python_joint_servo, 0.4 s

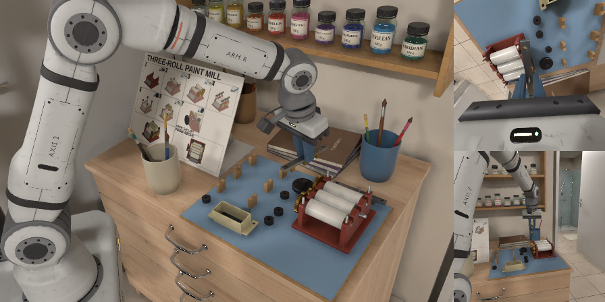R joints -2 22 97 7 50 -24, 631 41 205, 20 10 -98, -37 93 2, 13. Torso joints 356. Camera 295 -613 722, 19 80 -57, 96 -27 -7
arm.servo_j([-0.036, 0.377, 1.685, 0.120, 0.878, -0.411])
arm.gripper.move(0.013)
torso.move(0.356)

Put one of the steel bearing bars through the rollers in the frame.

arm.servo_j([-0.014, 0.511, 1.668, 0.205, 0.753, -0.717])
arm.gripper.move(0.000)
